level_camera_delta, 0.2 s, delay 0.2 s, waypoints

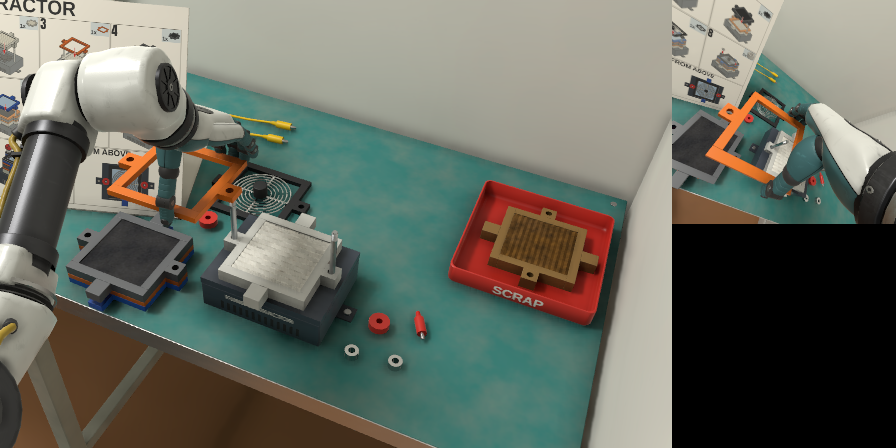R -135 556 651, 0 100 0, 40 0 92, 96, tips 15 -17 120, 21 113 120, 4 114 120, -12 113 118, -28 107 100. Base. Camera 733, 4 69 73, 100 -6 0

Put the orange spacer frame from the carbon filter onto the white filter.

R598495483500501500500t498521504i500482505m500495501r500495502 B500500500
